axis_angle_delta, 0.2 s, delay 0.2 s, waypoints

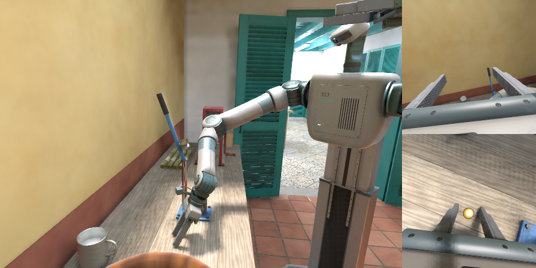R 729 -295 16, 39 -22 -89, -50 -87 0, 56. L 453 84 811, 60 -80 -8, -80 -60 1, 128. Camera 1174 420 640, -60 -76 -23, -79 62 2

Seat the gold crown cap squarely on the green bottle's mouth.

right position: 0.0 0.0 -0.1; rotation: 0.74 0.56 -0.38 0.2; gripper: 2.9
left position: 0.0 0.0 0.0
